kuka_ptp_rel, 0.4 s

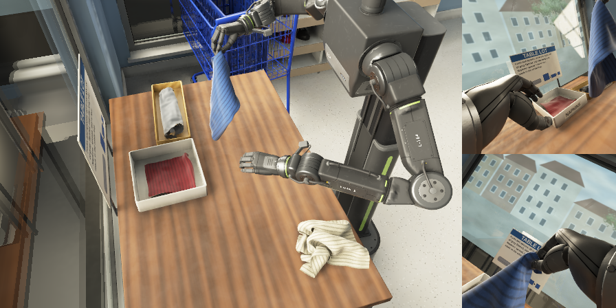R joints 45 59 -43 143 18 -60 69, 485 -118 1231, 59 36 -72, 73 14 67, 0, tips 11 32 105, 16 41 105, 4 39 106, -11 38 102, -23 40 92. L joints -13 57 -9 126 60 -21 18, 445 194 1031, 29 -57 -76, -86 18 -47, 40, tips 13 -13 104, 18 -66 105, 3 -66 105, -11 -66 102, -23 -68 91. Torso joints 841. Base. Camera 633 936 1906, -11 -67 -74, -98 20 -3

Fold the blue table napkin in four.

L: GRIP(40.6)
